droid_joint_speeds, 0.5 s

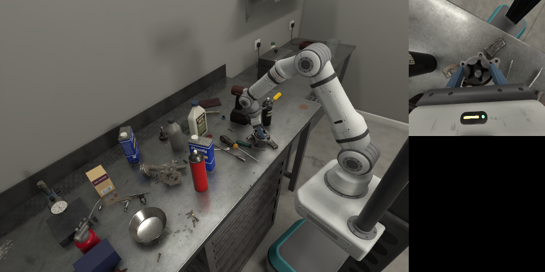R joints -7 32 107 -14 61 -27, 510 11 54, -29 -25 -93, -68 73 2, 61. Torso joints 526. Base. Camera -107 782 853, 65 -41 -64, -60 -79 -10

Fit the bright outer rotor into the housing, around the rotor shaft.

[0.00, -0.01, 0.00, 0.00, 0.00, 0.00, 0.33, 0.000, 0.000, 0.000, 0.000]
